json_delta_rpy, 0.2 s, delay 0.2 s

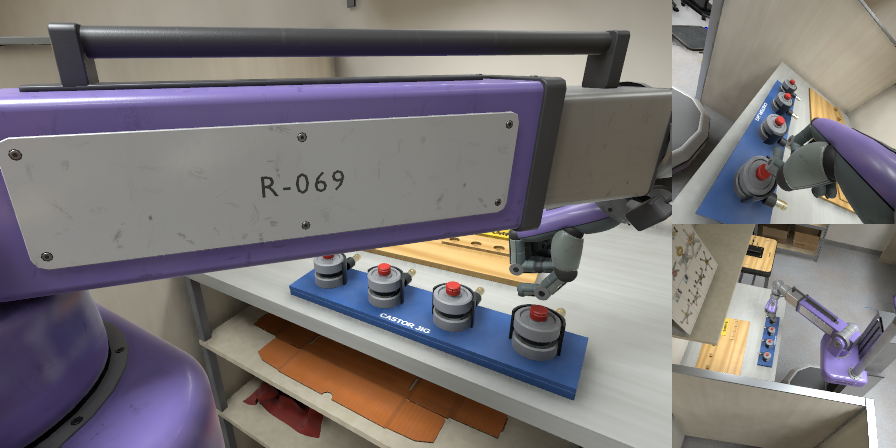R 498 -242 85, 0 0 -100, 19 98 0, 0, tips 33 56 106, 18 33 75, 5 29 74, -8 26 69, -19 29 65. Base. Camera 28 -292 365, 75 54 -39, 57 -82 -7

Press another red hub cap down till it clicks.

{"arm": {"position": {"x": 0.2, "y": 40.8, "z": -4.6}, "rotation": {"roll": 0.3, "pitch": 0.2, "yaw": 3.5}, "thumb": {"thumb_x": 0.0, "thumb_y": 1.2, "thumb_z": 0.1}}}
